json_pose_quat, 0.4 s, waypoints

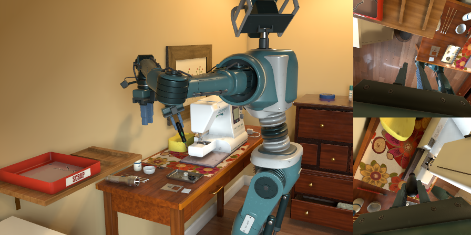R 514 -192 943, -27 -18 -95, -69 -65 32, 25. L 358 328 1095, 1 0 -100, 1 -100 0, 24. Base. Camera -365 1397 1382, 48 -85 -21, -87 -49 -2
{"right": {"position": [0.514, -0.192, 0.943], "rotation": [0.138, 0.904, -0.394, -0.092], "gripper": 0.025}, "left": {"position": [0.358, 0.328, 1.095], "rotation": [0.002, 1.000, 0.003, 0.003], "gripper": 0.024}, "base": [0.000, 0.000, 0.000]}

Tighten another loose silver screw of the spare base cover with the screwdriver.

{"right": {"position": [0.511, -0.193, 0.942], "rotation": [0.163, 0.641, -0.750, -0.022], "gripper": 0.000}, "left": {"position": [0.358, 0.327, 1.095], "gripper": 0.025}}
